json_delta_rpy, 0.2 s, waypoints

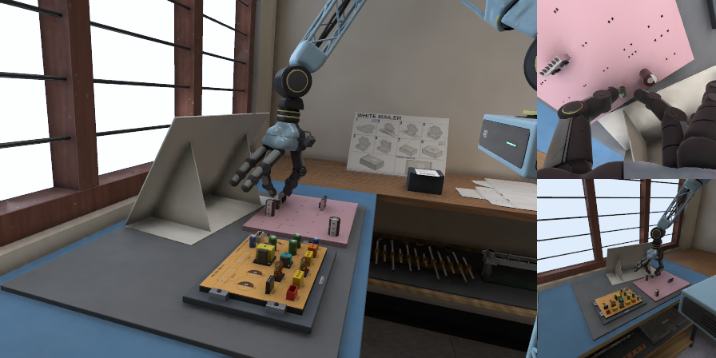R 628 -62 85, 3 6 -100, 59 81 7, 25, tips 0 -25 176, 30 125 157, 0 23 178, -30 125 157. Base. Camera 346 827 330, 33 -92 -23, -94 -35 6

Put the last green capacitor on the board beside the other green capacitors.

{"arm": {"position": {"x": 9.2, "y": -13.5, "z": -6.8}, "rotation": {"roll": -0.2, "pitch": -0.5, "yaw": -6.0}, "thumb": {"thumb_x": 0.0, "thumb_y": -0.2, "thumb_z": 0.0}, "index": {"index_x": 0.0, "index_y": 0.6, "index_z": -0.6}, "middle": {"middle_x": 0.0, "middle_y": -0.6, "middle_z": -0.1}, "ring": {"ring_x": 0.0, "ring_y": -0.5, "ring_z": 0.1}}, "base": {"forward": 0.1, "left": 0.0, "turn_left": 0.0}}
